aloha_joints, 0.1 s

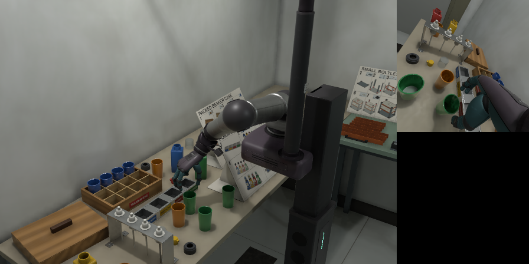R joints -95 77 -58 132 -39 -71 61, 305 274 127, 0 0 -100, 42 91 0, 62, tips 15 8 125, 24 85 125, 6 86 125, -10 40 66, -22 39 59. Torso joints 880. Base. Camera -637 1313 1026, 59 -69 -43, -76 -65 0
[-1.650, 1.347, -1.005, 2.296, -0.680, -1.237, 1.057, 0.64, 0.015, 0.008, 0.125, 0.024, 0.085, 0.125, 0.006, 0.086, 0.125, -0.010, 0.040, 0.066, -0.022, 0.039, 0.059, 0.880, 0.000, 0.000, 0.000]

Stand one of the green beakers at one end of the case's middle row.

[-1.659, 1.404, -0.944, 2.268, -0.595, -1.226, 1.046, 0.67, 0.015, 0.007, 0.124, 0.024, 0.086, 0.125, 0.006, 0.087, 0.125, -0.010, 0.040, 0.065, -0.021, 0.039, 0.059, 0.880, 0.000, 0.000, 0.000]
